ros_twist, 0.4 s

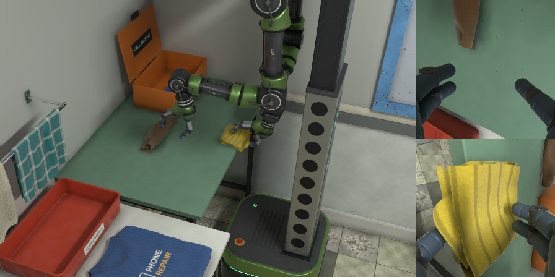R 201 44 12, 80 0 -61, 61 0 80, 60, tips 0 -39 145, 12 38 147, -12 39 147. L 417 270 152, 44 0 -90, -90 0 -44, 70, tips 0 44 146, 12 -43 147, -12 -43 147. Base. Camera -290 1824 1401, 27 -75 -60, -94 -34 1

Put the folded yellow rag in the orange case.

right_twist: {linear: {x: -0.017, y: -0.001, z: 0.014}, angular: {x: 0.00, y: 0.01, z: 0.00}}
right_gripper: {position: 0.046}
right_thumb: {thumb_x: 0.000, thumb_y: 0.020, thumb_z: -0.002}
right_index: {index_x: 0.000, index_y: -0.015, index_z: -0.001}
right_middle: {middle_x: 0.000, middle_y: -0.019, middle_z: -0.001}
left_twist: {linear: {x: 0.000, y: 0.000, z: 0.000}, angular: {x: 0.00, y: 0.00, z: 0.00}}
left_gripper: {position: 0.070}
left_thumb: {thumb_x: 0.000, thumb_y: 0.000, thumb_z: 0.000}
left_index: {index_x: 0.000, index_y: 0.000, index_z: 0.000}
left_middle: {middle_x: 0.000, middle_y: 0.000, middle_z: 0.000}
cmd_vel: {linear: {x: 0.000, y: 0.000}, angular: {z: 0.000}}
